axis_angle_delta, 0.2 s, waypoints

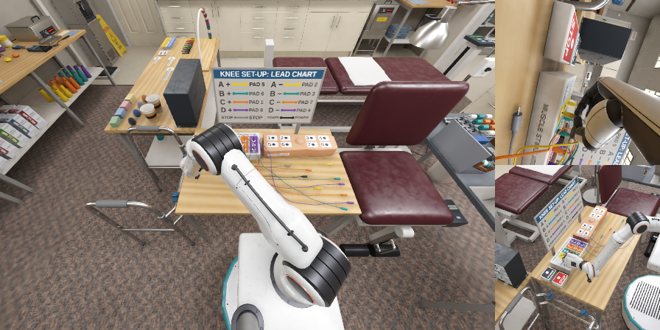R 708 283 101, 49 -78 -39, 86 51 6, 0, tips 23 56 155, 27 76 157, 9 62 98, -14 58 87, -30 57 79. Base. Head 0 54. Camera 14 158 864, 58 0 -81, 0 -100 0

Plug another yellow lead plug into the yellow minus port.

position: -0.4 -0.2 -1.0; rotation: -0.94 0.28 -0.22 0.7; thumb: 0.3 1.0 -0.5; index: 0.1 -1.0 -0.5; middle: 0.0 0.0 0.0; ring: 0.0 0.0 -0.1; little: 0.0 0.0 0.0
base: 0.0 0.0 0.0
head: -0.6 -0.3
